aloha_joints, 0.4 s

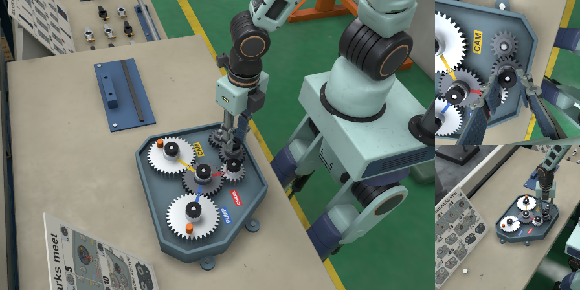R joints -12 9 -20 145 6 26 -127, 299 -32 101, 0 0 -100, -91 -41 1, 32. Torso joints 405. Base. Camera 605 551 828, -27 -60 -75, -94 34 7
[-0.214, 0.157, -0.342, 2.538, 0.110, 0.462, -2.221, 0.23, 0.405, 0.000, 0.000, 0.000]

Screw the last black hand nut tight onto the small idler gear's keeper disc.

[-0.214, 0.157, -0.342, 2.538, 0.110, 0.462, -2.221, 0.13, 0.405, 0.000, 0.000, 0.000]
